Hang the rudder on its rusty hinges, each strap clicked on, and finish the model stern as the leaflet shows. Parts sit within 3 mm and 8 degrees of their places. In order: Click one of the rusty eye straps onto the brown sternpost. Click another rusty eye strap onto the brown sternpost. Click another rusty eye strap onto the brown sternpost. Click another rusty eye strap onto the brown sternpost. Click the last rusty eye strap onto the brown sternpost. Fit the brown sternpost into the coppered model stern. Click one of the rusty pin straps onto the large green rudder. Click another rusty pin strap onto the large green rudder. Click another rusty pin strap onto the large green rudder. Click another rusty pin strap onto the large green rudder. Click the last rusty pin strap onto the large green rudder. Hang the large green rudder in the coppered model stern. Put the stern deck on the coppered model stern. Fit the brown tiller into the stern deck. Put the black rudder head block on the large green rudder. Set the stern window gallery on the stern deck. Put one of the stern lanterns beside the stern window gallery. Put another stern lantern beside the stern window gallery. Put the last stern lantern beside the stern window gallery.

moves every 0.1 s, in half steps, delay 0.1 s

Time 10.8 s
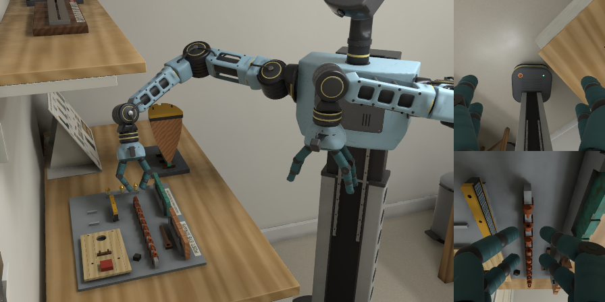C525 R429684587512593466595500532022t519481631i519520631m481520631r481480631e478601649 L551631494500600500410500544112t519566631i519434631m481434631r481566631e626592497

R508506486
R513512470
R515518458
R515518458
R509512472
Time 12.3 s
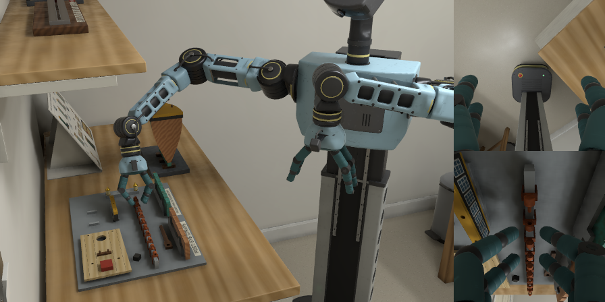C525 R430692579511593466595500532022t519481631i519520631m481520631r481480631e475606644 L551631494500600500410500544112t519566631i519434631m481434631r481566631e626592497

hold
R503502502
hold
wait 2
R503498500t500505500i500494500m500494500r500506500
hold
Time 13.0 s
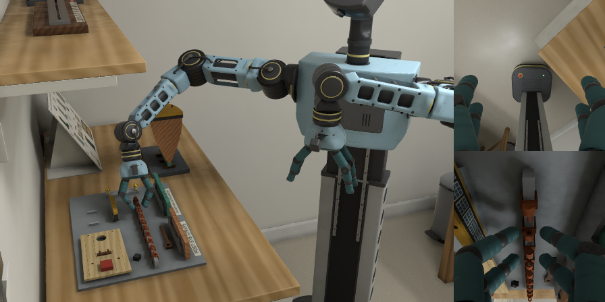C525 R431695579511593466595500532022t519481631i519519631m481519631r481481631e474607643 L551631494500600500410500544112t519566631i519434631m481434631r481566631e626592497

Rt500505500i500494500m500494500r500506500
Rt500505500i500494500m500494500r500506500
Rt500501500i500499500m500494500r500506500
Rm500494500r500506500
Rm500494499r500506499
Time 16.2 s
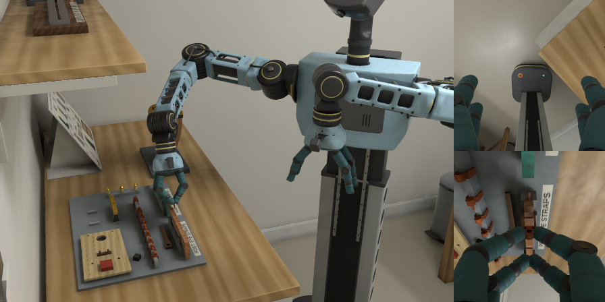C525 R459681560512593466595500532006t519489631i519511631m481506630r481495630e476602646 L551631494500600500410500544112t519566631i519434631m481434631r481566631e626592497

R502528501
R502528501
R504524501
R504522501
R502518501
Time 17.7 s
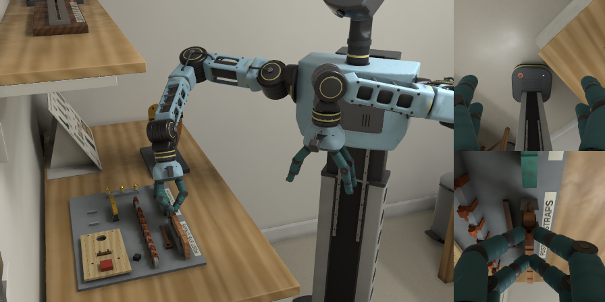C525 R459686560512594467595499532004t519490630i519510630m481505629r481495630e475604645 L550631494500600500410500544112t519566631i519434631m481434631r481566631e626592497

Rt500508497i500486494m500488494r500512494
hold
hold
R503504500
R504508501
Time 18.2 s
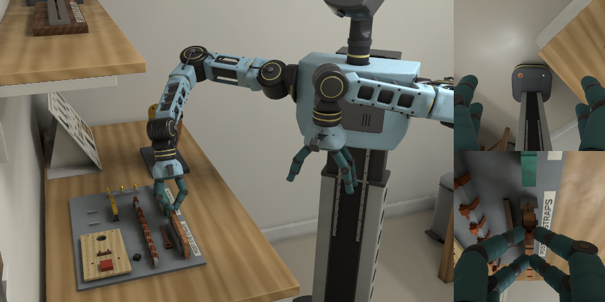C525 R459686560512594467595499532006t519489630i519511630m481505630r481494630e475604645 L551631494500600500410500544112t519566631i519434631m481434631r481566631e626592497

hold
R502504501
hold
hold
hold
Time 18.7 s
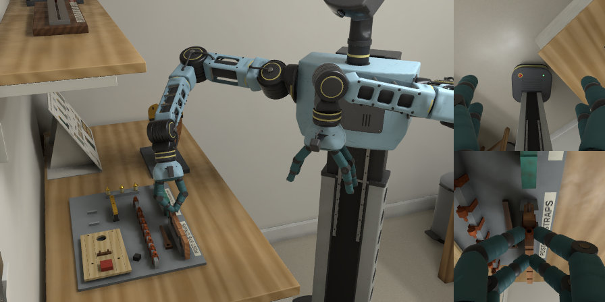C525 R459687559512594467595499532006t519489630i519511630m481505630r481494630e475605644 L551631494500600500410500544112t519566631i519434631m481434631r481566631e626592497

Rt500504498i501492497m500494497r500506497
Rt500501500i500501500m500499500r500499500
Rt500498500i500502500m500502500r500498500
Rt500496500i500504500m500504500r500496500
Rt500492500i500506500m500510500r500491500
Ri500507500m500510501r500490501
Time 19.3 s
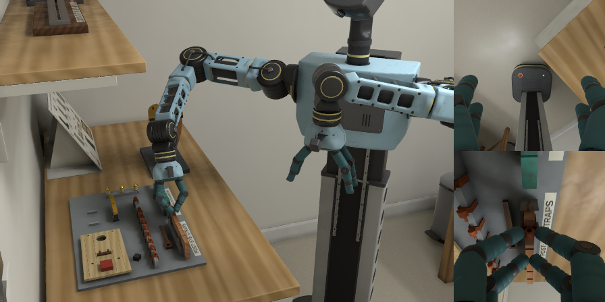C525 R459687560512594467595499532012t519486630i519514631m481508630r481491630e475605644 L551631494500600500410500544112t519566631i519434631m481434631r481566631e626592497

Rt500496501i500504500m500509501
Rr500495501
R503490502
R503474502
R493460502m500501500r500499500
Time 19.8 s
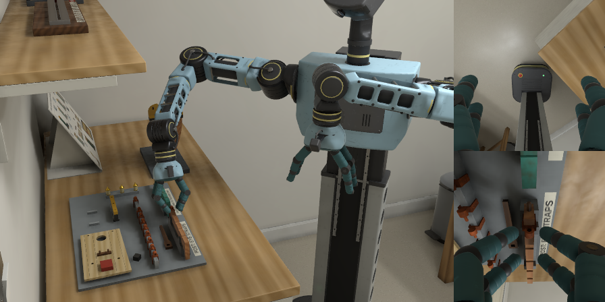C525 R459686560512594467595499532022t519481631i519519631m481518631r481482631e475604645 L551631494500600500410500544112t519566631i519434631m481434631r481566631e626592497

R474456505
R444468507
R415488512
R401508514499500502500
R401522514
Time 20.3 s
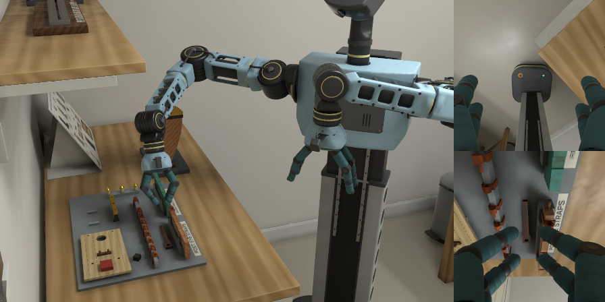C525 R449680561512594467595499532022t519481631i519519631m481519631r481481631e475604645 L551631494500600500410500544112t519566631i519434631m481434631r481566631e626592497

R419530513
R451536510
R478532506
R496520502
hold
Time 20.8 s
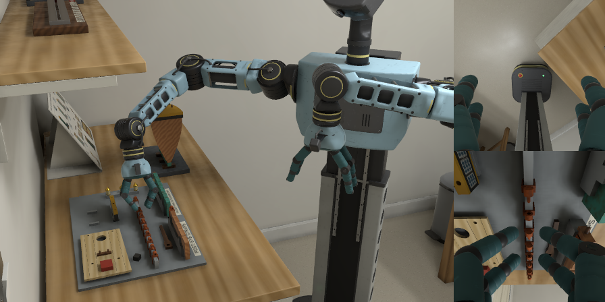C525 R436687563512593466595499532022t519481631i519519631m481519631r481481631e473609640 L551631494500600500410500544112t519566631i519434631m481434631r481566631e626592497

hold
hold
R504514501
R504530501
R504542501
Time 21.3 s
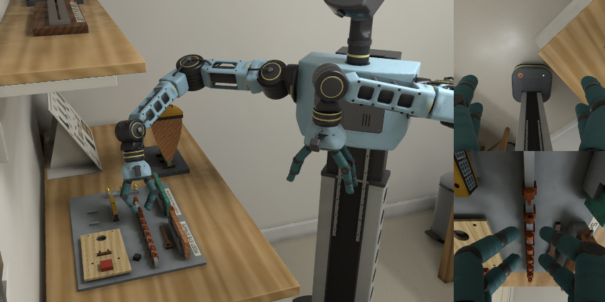C525 R436689563511593466595500532022t519481631i519519631m481519631r481481631e473610639 L551631494500600500410500544112t519566631i519434631m481434631r481566631e626592497

R504540501
R503528502
hold
hold
hold
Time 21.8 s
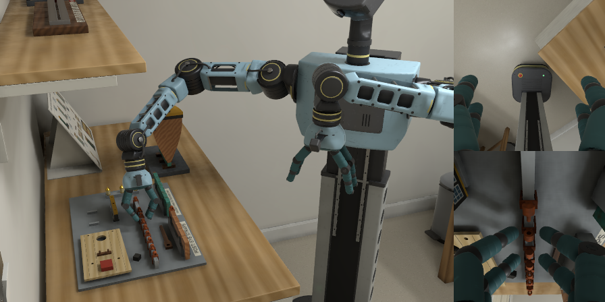C525 R436695563512593466595500532022t519481631i519519631m481519631r481481631e472612638 L551631494500600500410500544112t519566631i519434631m481434631r481566631e626592497

hold
Rt500505500i500495500m500495500r500505500
R503498500
Rt500505500r500505500
Rt500505500i500495500m500495500r500505500
Rt500501500i500500501m500495500r500505500
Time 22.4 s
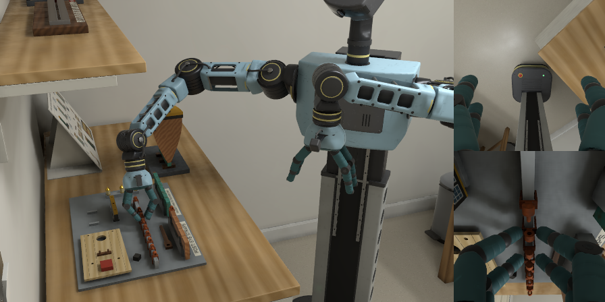C525 R436695563511593466595500532014t519485631i519515631m481514631r481486631e472612638 L551631494500600500410500544112t519566631i519434631m481434631r481566631e626592497

Ri500501500m500495500r500505500
Ri500500499m500495500r500505500
Rm500495500r500505500
Rm500495500r500505500
Rt500505498i500494498m500495498r500506497
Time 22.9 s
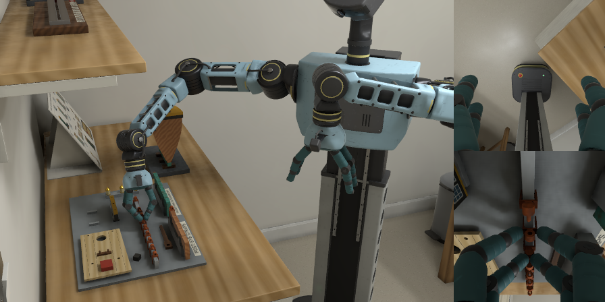C525 R436695563511593466595500532014t519485631i519516631m481509631r481491631e472612638 L551631494500600500410500544112t519566631i519434631m481434631r481566631e626592497

Rt500507498i500491497m500493496r500508496
Rt500506498m500492496
R502490501m500494497
R502474501t500505498m500494497r500507497
R502452501i500493498
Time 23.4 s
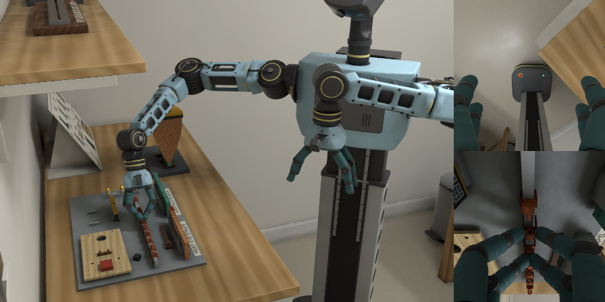C525 R436695563511593466595500532008t519489630i519513630m481506630r481494630e472612638 L551631494500600500410500544112t519566631i519434631m481434631r481566631e626592497

R504430501i500492498m500493497r500508497
R519420495t500505498i500491497m500491496r500509496
R544418483t500506498i500490496m500490496r500510495
R573436471t500507497i500489495m500489494r500512494
R599458458t500508497i500488495m500487494r500513494
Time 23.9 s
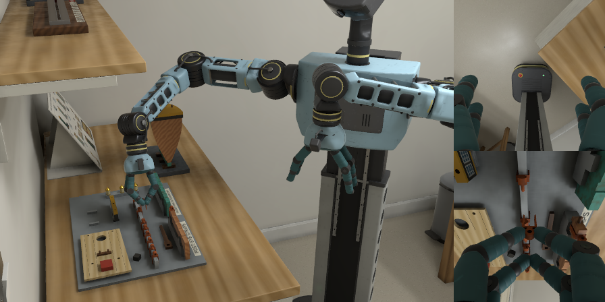C525 R440681561511594466595500531007t519489630i519512630m481506630r481495630e473607641 L551631494500600500410500544112t519566631i519434631m481434631r481566631e626592497

R610480454t500509497i500486494m500486493r500514493
R608492455t500509496i500485493m500485492r500515492
R589502463t500510496i500484493m500484492r500516492
R561514477t500511495i500483492m500483491r500518490
R534518489i500481491m500482490r500519490
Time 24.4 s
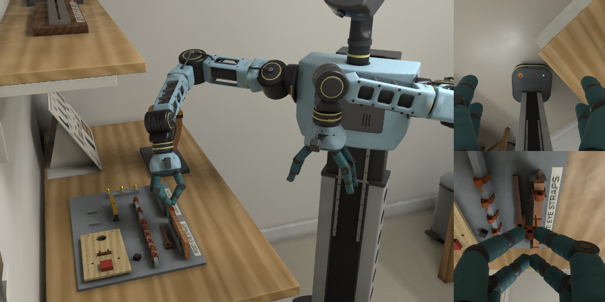C525 R460677552511594467595500531006t519490630i519512630m481506630r481495630e474606642 L551631494500600500410500544112t519566631i519434631m481434631r481566631e626592497

R516514495t500510496i500483492m500484491r500517491
Rt500508497i500486494m500487493r500513493
hold
hold
R502506501500498500500
R502516501
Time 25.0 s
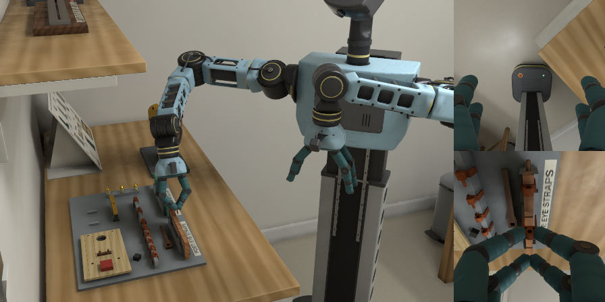C525 R462680551511594466595500531006t519489630i519512630m481506630r481495630e473607641 L551631494500600500410500544112t519566631i519434631m481434631r481566631e626592497

R502524501499498502500
R502528501
R503530500
R504528501
R503526500
